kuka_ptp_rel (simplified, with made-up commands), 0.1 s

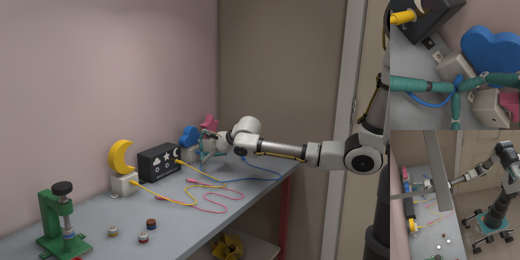R joints 9 14 -10 86 -15 -40 98, 709 -359 37, 83 -19 -53, 4 -92 39, 7, tips 0 -8 166, 10 6 165, -8 6 168. Torso joints 471. Base. Camera 36 719 520, 52 -81 -29, -85 -53 -2

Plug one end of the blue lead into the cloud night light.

PTP_REL {A1 -0.22, A2 -0.02, A3 0.03, A4 0.37, A5 -0.06, A6 -0.15, A7 0.00}
GRIP(27.7)
SET_thumb({thumb_x 0.0, thumb_y -2.1, thumb_z 0.0})
SET_index({index_x 1.3, index_y 0.3, index_z 0.8})
SET_middle({middle_x -1.4, middle_y 0.7, middle_z 0.3})
